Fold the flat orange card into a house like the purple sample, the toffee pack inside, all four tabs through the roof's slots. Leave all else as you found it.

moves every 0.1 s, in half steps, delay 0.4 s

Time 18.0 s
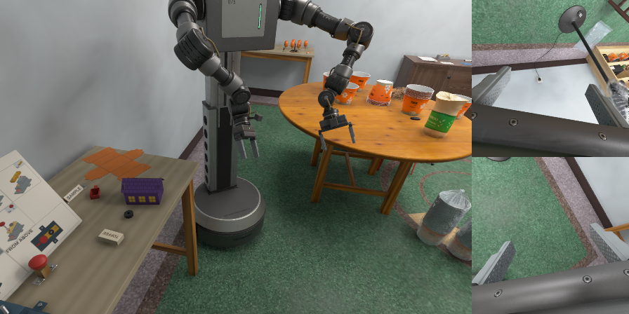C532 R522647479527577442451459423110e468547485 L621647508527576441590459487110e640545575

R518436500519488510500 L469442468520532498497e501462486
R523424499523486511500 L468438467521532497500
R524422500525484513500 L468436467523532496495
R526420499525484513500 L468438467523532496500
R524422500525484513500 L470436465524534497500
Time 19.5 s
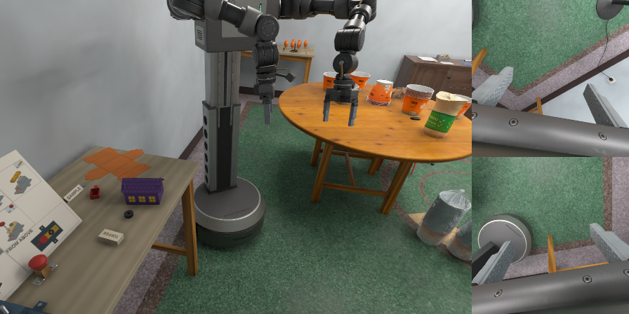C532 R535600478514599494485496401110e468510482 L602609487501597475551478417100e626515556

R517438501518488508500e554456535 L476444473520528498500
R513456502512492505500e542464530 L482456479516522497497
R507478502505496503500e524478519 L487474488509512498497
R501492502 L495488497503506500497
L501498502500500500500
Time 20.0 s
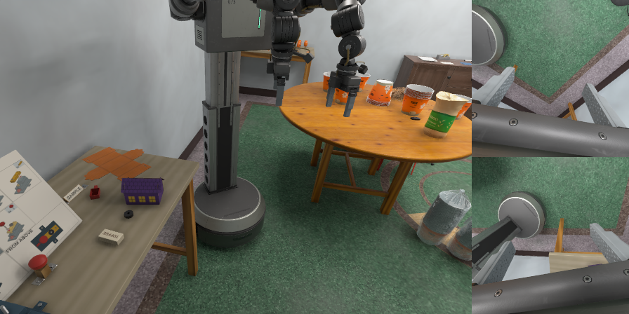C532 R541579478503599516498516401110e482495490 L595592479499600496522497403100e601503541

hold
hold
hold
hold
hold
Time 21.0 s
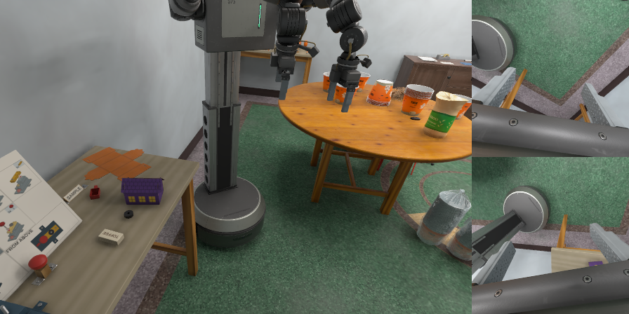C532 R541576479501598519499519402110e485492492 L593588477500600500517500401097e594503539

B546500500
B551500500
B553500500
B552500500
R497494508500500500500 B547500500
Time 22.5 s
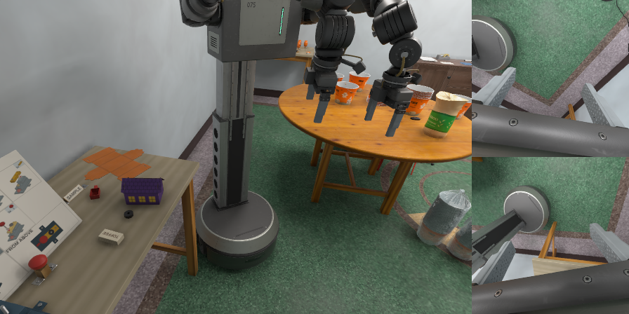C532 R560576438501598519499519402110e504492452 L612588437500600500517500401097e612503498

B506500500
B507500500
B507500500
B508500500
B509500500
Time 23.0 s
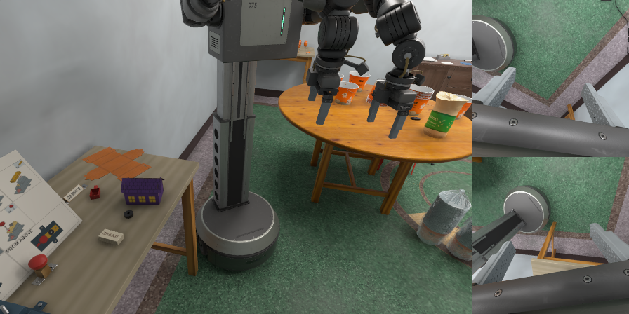C532 R561576435501598519499519402110e505492449 L613589434500600500517500401097e613503496

B510500500
B510500500
B510500500
B510500500
B511500500
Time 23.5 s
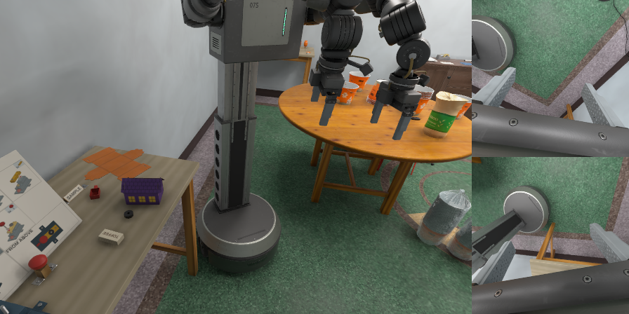C532 R563576432501598519499519402110e507492446 L614588430500600500517500401097e615503493

B511500500
B511500500
B511500500
B511500500
B510500500
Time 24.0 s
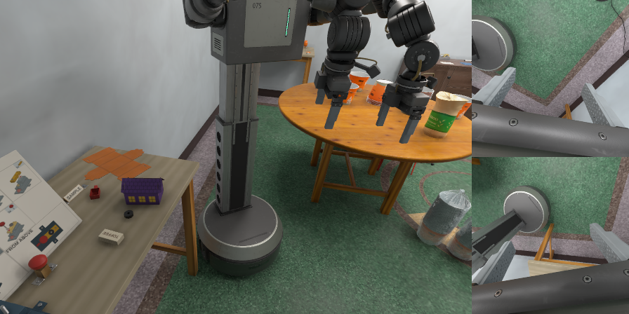C532 R565576427501598519499519402110e509492441 L617588426500600500517500401097e617503487

B510500500
B510500500
B509500500
B509500500
B508500500
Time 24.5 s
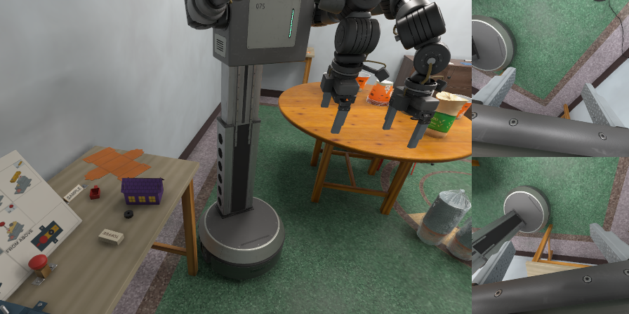C532 R568576421501598519499519402110e511492436 L619588420500600500517500401097e619503482

B508500500
B507500500
B506500500
B505500500
B504500500
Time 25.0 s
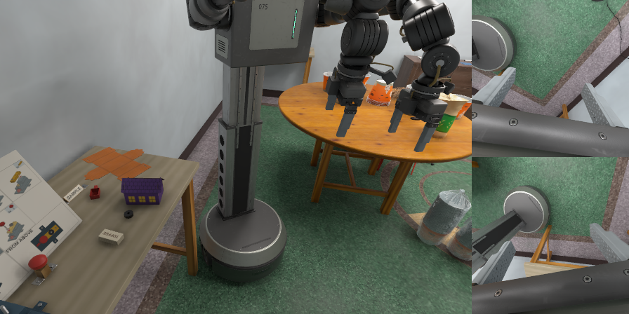C532 R570576417501598519499519402110e513492431 L621588416500600500517500401097e621503478

B503500500
B502500500
hold
hold
hold
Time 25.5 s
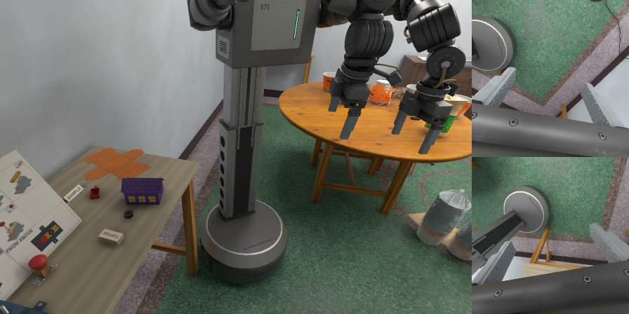C532 R571576414501598519499519402110e515492428 L622588413500600500517500401097e623503475

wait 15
B500500501
B500500505
B500500510
B500500511
hold
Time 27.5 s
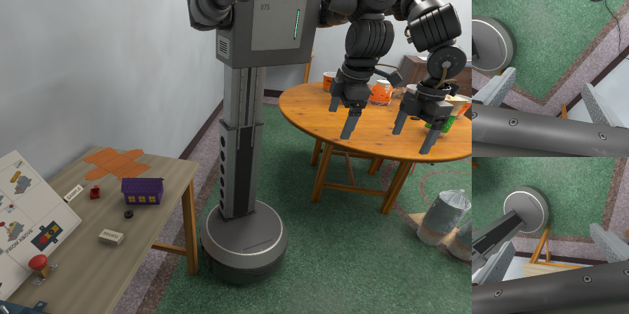C532 R571576414501598519499519402110e515492428 L622588413500600500517500401097e623503474

hold
hold
hold
hold
hold
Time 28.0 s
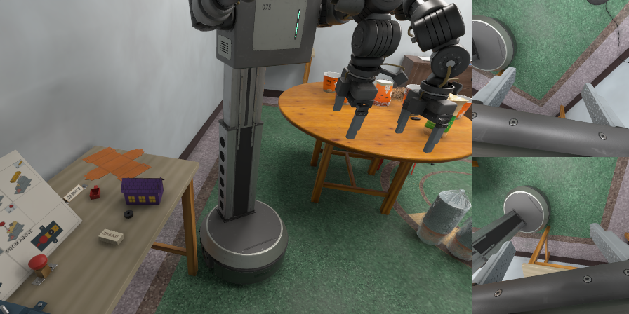C532 R575576416500598519502519402110e518492428 L626588415500600500519500402097e625503477

hold
hold
hold
hold
hold
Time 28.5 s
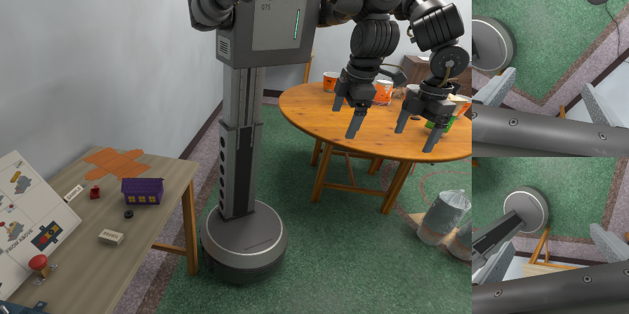C532 R574576415500598519502519402110e518492428 L626588415500600500519500402097e625503477

hold
hold
hold
hold
hold
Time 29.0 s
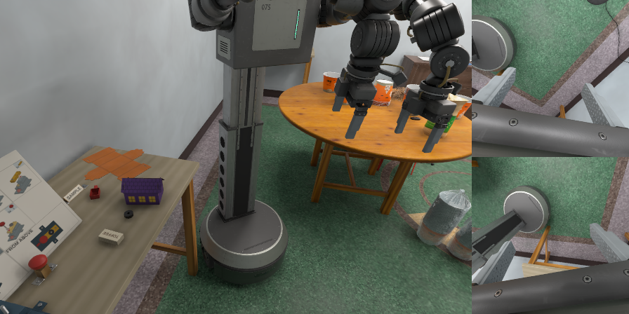C532 R574576415500598519502519402110e518492428 L626588415500600500519500402097e625503477

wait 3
B498500498
B488500492
B472500482
B461501474
R486490518 L485488516 B462501472
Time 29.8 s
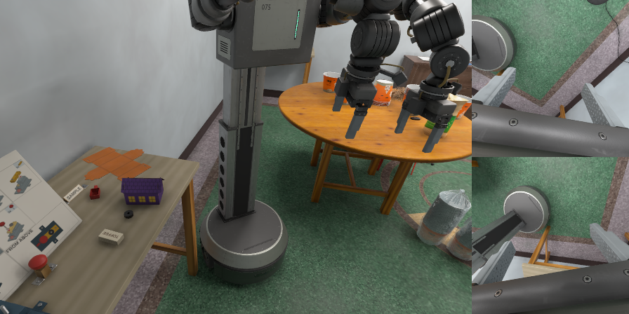C532 R574576415500598519502519402110e518492428 L626588415500600500519500402097e625503477

B472501480
L495494512 B486500493
B497500509
R523518475 B502500524
R521516476 L523520477 B502500539
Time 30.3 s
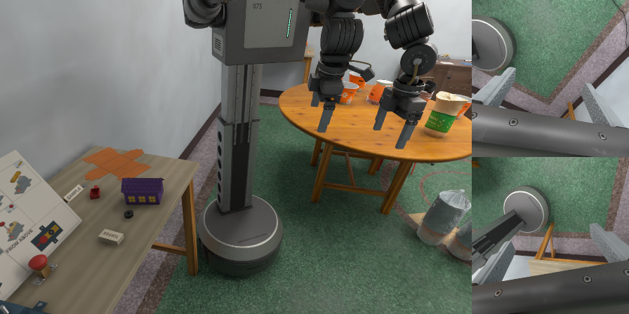C532 R557576426502598519494519402110e503491441 L608588422500600500512500401097e615502484

B501500551
R496490520 L496488520 B500500560
B500500567
B499500572
B499500574
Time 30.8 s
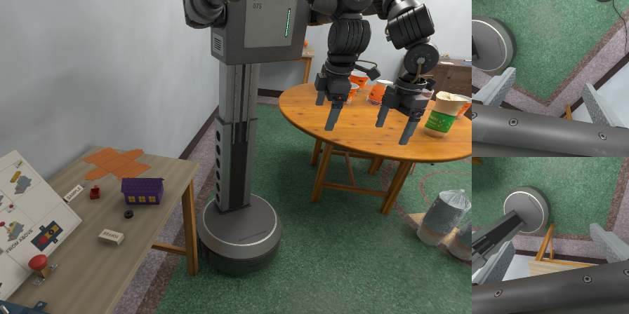C532 R569578428500598520501520402110e508492444 L620590428500600501519501402097e616503491

R501500502 L501502504 B499500571
B500500566
B501500558
B501500546
R494500500 L496498498 B501500533
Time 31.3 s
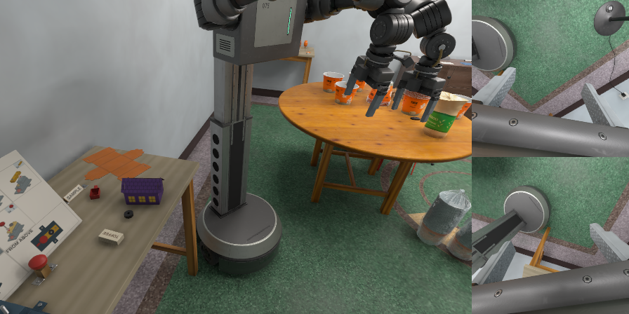C532 R603575453495598518529518406110e546492446 L652586467500600499546499411097e636502524

B500500519
R488494505 L487492503
R493500495 L493498495
hold
hold
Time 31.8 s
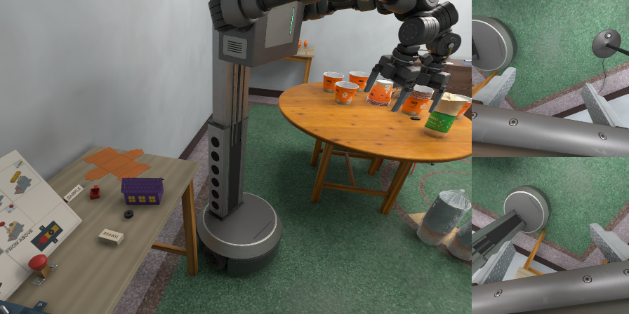C532 R622577464492598517543519412110e564492452 L669589486499600500559500419097e641503541

L503502500
hold
hold
hold
hold
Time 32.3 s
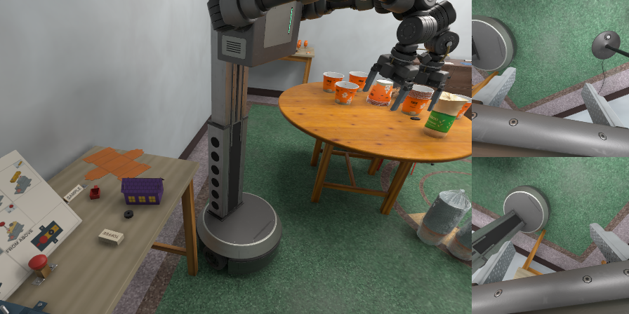C532 R621577464492598518543519412110e565492452 L668589486500600500559500419097e640503542

hold
R502500499
B501500499
B503500495
R498500501 B506500488
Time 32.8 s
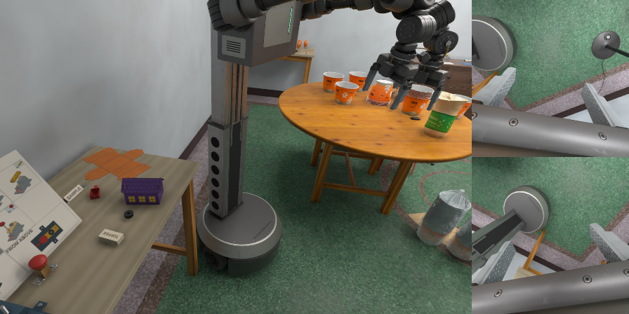C532 R621576465492598517543519412110e565492452 L667588486500600500559500419097e640503542

B510500480
R499502493 L499500493 B514500473
B518499467
B521499460
B524499456
